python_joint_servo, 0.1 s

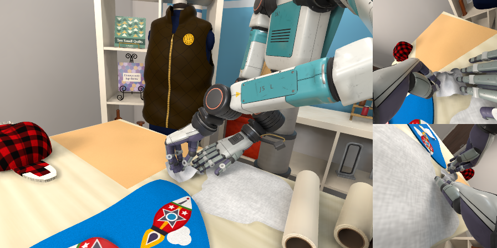R joints 11 1 -82 91 -32 -85 67, 258 153 756, 11 -15 -98, 97 22 7, 28, tips 55 104 75, 26 142 90, 5 152 95, -18 141 93, -39 120 81. L joints 32 62 -72 112 31 -36 29, 401 206 816, 1 6 -100, -80 59 2, 0, tips 14 -45 122, 22 -52 120, 3 -49 123, -13 -50 120, -28 -52 107. Torso joints 502. Camera 481 741 1122, -15 -93 -32, -99 14 6
right.servo_j([0.188, 0.011, -1.425, 1.584, -0.559, -1.479, 1.176])
right.gripper.move(0.028)
right.move_thumb(0.055, 0.104, 0.075)
right.move_index(0.026, 0.142, 0.090)
right.move_middle(0.005, 0.152, 0.095)
right.move_ring(-0.018, 0.141, 0.093)
right.move_little(-0.039, 0.120, 0.081)
left.servo_j([0.561, 1.082, -1.251, 1.953, 0.535, -0.631, 0.502])
left.gripper.move(0.000)
left.move_thumb(0.014, -0.045, 0.122)
left.move_index(0.022, -0.052, 0.120)
left.move_middle(0.003, -0.049, 0.123)
left.move_ring(-0.013, -0.050, 0.120)
left.move_little(-0.028, -0.052, 0.107)
torso.move(0.502)

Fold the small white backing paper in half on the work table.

right.servo_j([0.189, 0.010, -1.417, 1.579, -0.538, -1.479, 1.165])
right.gripper.move(0.024)
right.move_index(0.028, 0.138, 0.094)
right.move_middle(0.004, 0.148, 0.100)
right.move_ring(-0.018, 0.142, 0.092)
left.servo_j([0.529, 1.113, -1.240, 1.944, 0.530, -0.461, 0.487])
left.gripper.move(0.016)
left.move_thumb(0.015, -0.031, 0.122)
left.move_index(0.022, -0.064, 0.123)
left.move_middle(0.003, -0.062, 0.123)
left.move_ring(-0.013, -0.064, 0.120)
left.move_little(-0.028, -0.066, 0.108)
